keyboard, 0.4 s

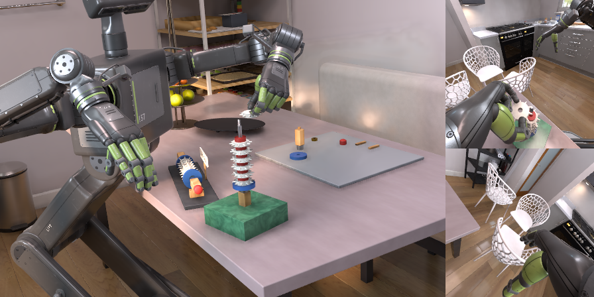R -199 337 950, 0 100 0, 76 1 -65, 96, tips 15 -12 123, 21 106 124, 4 106 125, -13 107 122, -28 104 102. L 41 324 1281, -53 84 -4, -8 -1 100, 20, tips 17 -22 107, 17 -70 108, 7 -44 64, -10 -42 58, -22 -40 53. Base. Camera 604, -2 30 95, 100 8 0

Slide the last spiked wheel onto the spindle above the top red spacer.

L> a15 s3 x15
